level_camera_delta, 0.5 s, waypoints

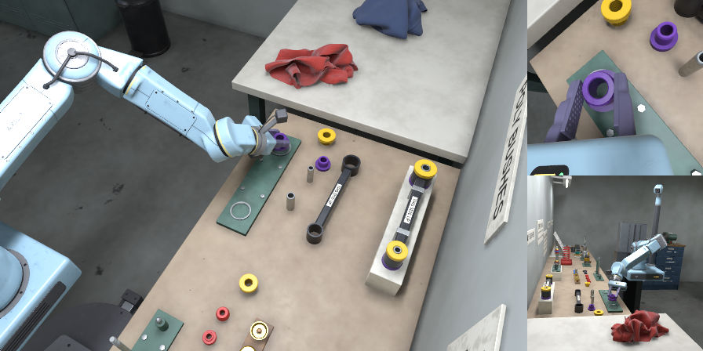R 20 769 669, 69 57 44, 53 1 -85, 34. Camera 843, -3 80 59, 100 4 0

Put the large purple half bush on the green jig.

R502520520500499500467
